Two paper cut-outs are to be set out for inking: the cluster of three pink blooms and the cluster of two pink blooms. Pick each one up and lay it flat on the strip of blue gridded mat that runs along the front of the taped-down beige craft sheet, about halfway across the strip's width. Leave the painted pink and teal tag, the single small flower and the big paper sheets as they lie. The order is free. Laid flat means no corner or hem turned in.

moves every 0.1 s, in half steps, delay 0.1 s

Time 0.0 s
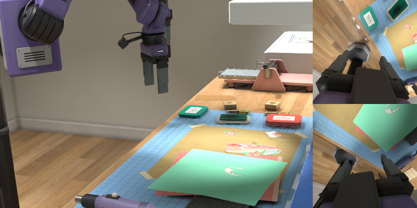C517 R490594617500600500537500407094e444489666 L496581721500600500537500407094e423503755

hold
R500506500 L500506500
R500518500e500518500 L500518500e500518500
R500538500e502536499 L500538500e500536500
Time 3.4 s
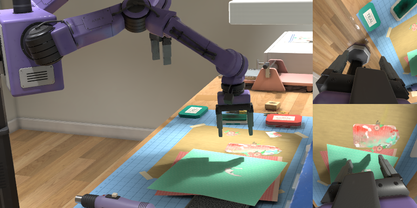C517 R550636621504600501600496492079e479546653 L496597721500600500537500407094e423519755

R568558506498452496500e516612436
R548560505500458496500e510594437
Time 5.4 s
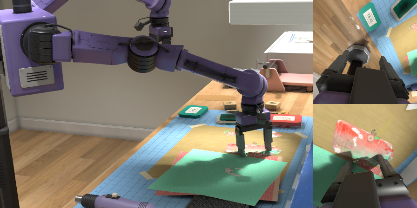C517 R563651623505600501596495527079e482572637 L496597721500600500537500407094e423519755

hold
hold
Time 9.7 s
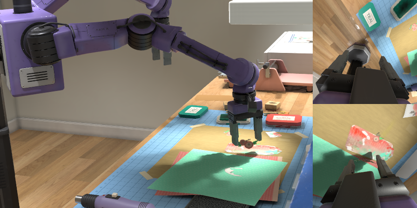C517 R554642625505600502596494527066e479551656 L496597721500600500537500407094e423519755

R357492531e443406585
R352498531e440416574
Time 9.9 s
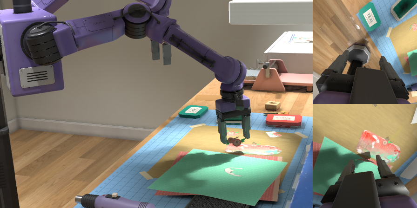C517 R544641627506600502596494528066e475544663 L496597721500600500537500407094e423519755

R352502531499498503500e440416554
R352504531e444408526
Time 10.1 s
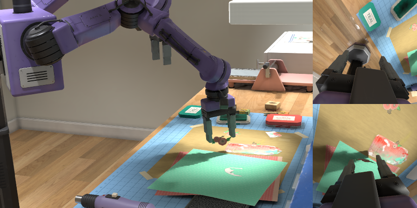C517 R533640630506600502596493528066e470537668 L496597721500600500537500407094e423519755

R352504531499496503500e448396496
R353506533499496503500e450398480
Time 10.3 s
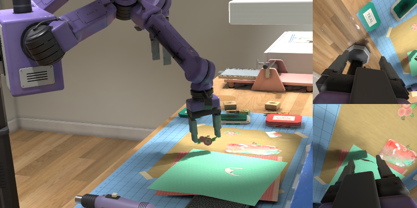C517 R522641632506600502596494528066e466530669 L496597721500600500537500407094e423519755

R354506535e451412482
R356510536499496503500e453430487
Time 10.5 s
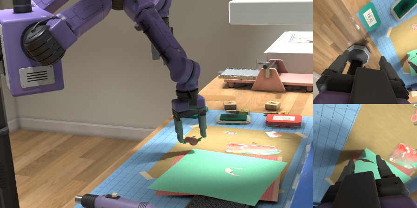C517 R511641634506600502595494529066e462522668 L496597721500600500537500407094e423519755

R365516534
R384530528
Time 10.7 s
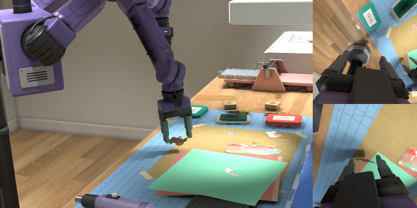C517 R502642636506600502595494530066e460519667 L496597721500600500537500407094e423519755

R409542522501498502500
R442548512501498502500
